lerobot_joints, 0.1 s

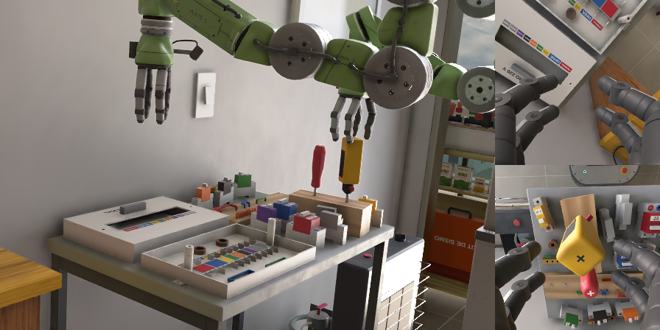R joints -4 -62 96 83 108 162 21, 342 -179 1073, 0 0 -100, 0 100 0, 73, tips 18 -44 147, 18 44 147, -18 44 147, -18 -45 146. L joints 14 0 87 30 110 160 42, 525 310 1127, 0 0 -100, -60 80 0, 39, tips 18 27 146, 18 -28 147, -18 -28 147, -18 28 147. Torso joints 828. Base. Camera -368 1241 1313, 57 -80 -21, -80 -59 8
{"right_j1.pos": -3.8, "right_j2.pos": -61.9, "right_j3.pos": 95.9, "right_j4.pos": 83.4, "right_j5.pos": 107.6, "right_j6.pos": 162.0, "right_j7.pos": 21.4, "right_grip.pos": 58, "right_thumb_x.pos": 18.4, "right_thumb_y.pos": -44.1, "right_thumb_z.pos": 146.8, "right_index_x.pos": 18.4, "right_index_y.pos": 44.5, "right_index_z.pos": 146.6, "right_middle_x.pos": -18.4, "right_middle_y.pos": 44.5, "right_middle_z.pos": 146.6, "right_ring_x.pos": -18.4, "right_ring_y.pos": -44.5, "right_ring_z.pos": 146.4, "left_j1.pos": 14.1, "left_j2.pos": 0.1, "left_j3.pos": 86.9, "left_j4.pos": 29.9, "left_j5.pos": 109.9, "left_j6.pos": 159.7, "left_j7.pos": 42.2, "left_grip.pos": 31, "left_thumb_x.pos": 18.4, "left_thumb_y.pos": 27.2, "left_thumb_z.pos": 146.4, "left_index_x.pos": 18.4, "left_index_y.pos": -27.6, "left_index_z.pos": 146.8, "left_middle_x.pos": -18.4, "left_middle_y.pos": -27.6, "left_middle_z.pos": 146.8, "left_ring_x.pos": -18.4, "left_ring_y.pos": 27.6, "left_ring_z.pos": 146.7, "t1.pos": 827.6, "forward.pos": 0.0, "left.pos": 0.0, "turn_left.pos": 0.0}

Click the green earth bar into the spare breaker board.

{"right_j1.pos": -3.9, "right_j2.pos": -62.3, "right_j3.pos": 95.9, "right_j4.pos": 84.0, "right_j5.pos": 107.6, "right_j6.pos": 162.0, "right_j7.pos": 21.5, "right_grip.pos": 57, "right_thumb_x.pos": 18.4, "right_thumb_y.pos": -44.0, "right_thumb_z.pos": 146.8, "right_index_x.pos": 18.4, "right_index_y.pos": 44.4, "right_index_z.pos": 147.1, "right_middle_x.pos": -18.4, "right_middle_y.pos": 44.4, "right_middle_z.pos": 147.1, "right_ring_x.pos": -18.4, "right_ring_y.pos": -44.4, "right_ring_z.pos": 147.1, "left_j1.pos": 14.2, "left_j2.pos": -0.4, "left_j3.pos": 87.4, "left_j4.pos": 30.0, "left_j5.pos": 109.8, "left_j6.pos": 159.8, "left_j7.pos": 42.0, "left_grip.pos": 30, "left_thumb_x.pos": 18.4, "left_thumb_y.pos": 26.3, "left_thumb_z.pos": 145.8, "left_index_x.pos": 18.4, "left_index_y.pos": -27.3, "left_index_z.pos": 146.1, "left_middle_x.pos": -18.4, "left_middle_y.pos": -27.3, "left_middle_z.pos": 146.1, "left_ring_x.pos": -18.4, "left_ring_y.pos": 27.4, "left_ring_z.pos": 146.1, "t1.pos": 827.6, "forward.pos": 0.1, "left.pos": 0.0, "turn_left.pos": 0.0}
